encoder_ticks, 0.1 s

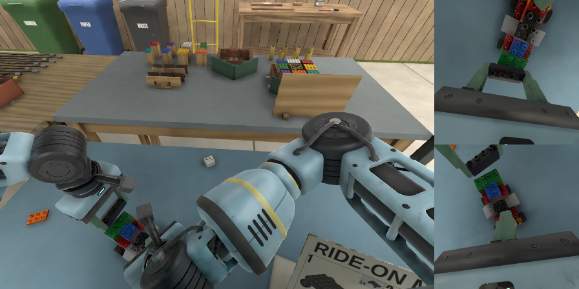R joints 109 1 -107 123 32 -80 -89, 353 119 844, 50 40 -77, 64 -77 1, 0. L joints 129 49 -113 121 88 -73 -45, 429 213 862, 1 0 -100, -90 44 -1, 63. Torso joints 392. Base. Head -7 46. Camera 199 -9 1297, 69 -8 -72, -12 -99 0
3289,2065,829,3445,2415,1142,1038,0,3515,2601,762,3428,3052,1213,1538,63,392,0,0,2048,1970,2569

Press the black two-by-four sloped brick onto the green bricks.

3282,2065,820,3437,2403,1150,1038,1,3508,2600,749,3463,3026,1226,1493,53,390,0,0,2048,1971,2569
